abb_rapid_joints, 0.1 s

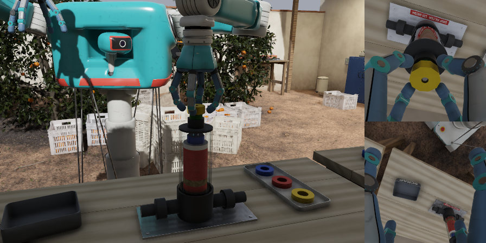R joints 100 49 -60 111 114 -102 -2, 351 -115 427, -1 0 -100, 0 100 0, 126, tips 0 -73 123, 72 0 123, 0 72 123, -72 0 123. L joints 73 55 -61 77 -93 94 -156, 547 315 258, 0 -1 -100, -98 20 0, 43, tips 0 28 123, 28 0 123, 0 -28 123, -29 0 123. Torso joints 492. Base. Camera 1150 318 386, -97 -5 -26, -5 100 0
T_ROB_R: MoveAbsJ [99.9,48.9,-59.7,111.4,113.7,-101.6,-1.8], vmax, fine, tool0;
T_ROB_R: g_MoveTo 126.1;
T_ROB_R: Set_thumb [0.0,-72.5,123.2];
T_ROB_R: Set_index [72.4,0.0,123.3];
T_ROB_R: Set_middle [0.0,72.4,123.3];
T_ROB_R: Set_ring [-72.4,0.0,123.3];
T_ROB_L: MoveAbsJ [73.1,55.4,-60.6,77.4,-93.2,94.0,-155.8], vmax, fine, tool0;
T_ROB_L: g_MoveTo 43.2;
T_ROB_L: Set_thumb [0.0,28.3,123.3];
T_ROB_L: Set_index [28.3,0.0,122.7];
T_ROB_L: Set_middle [0.0,-28.3,123.2];
T_ROB_L: Set_ring [-28.8,0.0,122.9];
Set_torso [492.5];
Set_base [0.0,0.0,0.0];

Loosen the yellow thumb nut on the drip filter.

T_ROB_L: MoveAbsJ [73.1,55.4,-60.6,77.3,-93.1,94.1,-155.5], vmax, fine, tool0;
T_ROB_L: g_MoveTo 38.3;
T_ROB_L: Set_thumb [0.0,23.3,123.3];
T_ROB_L: Set_index [25.3,0.0,122.6];
T_ROB_L: Set_middle [0.0,-24.3,123.2];
T_ROB_L: Set_ring [-24.8,0.0,122.9];
Set_base [0.2,0.0,0.0];
